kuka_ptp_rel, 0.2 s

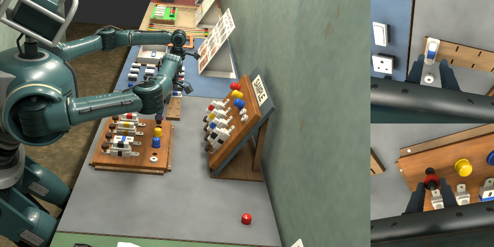R joints 98 1 -93 70 -72 92 -96, 455 64 878, -16 4 -99, -27 -96 0, 30. L joints 95 42 -89 59 91 -95 2, 584 350 874, 0 0 -100, -26 -96 0, 31. Torso joints 259. Base. Camera 141 -1335 1595, 25 85 -46, 97 -24 8

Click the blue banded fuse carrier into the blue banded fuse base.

R: PTP_REL {A1 -0.88, A2 -0.49, A3 -0.51, A4 -0.46, A5 -0.69, A6 -0.75, A7 -0.56}
R: GRIP(0.0)
L: PTP_REL {A1 -0.73, A2 0.06, A3 0.00, A4 -0.24, A5 -0.23, A6 0.69, A7 -0.31}
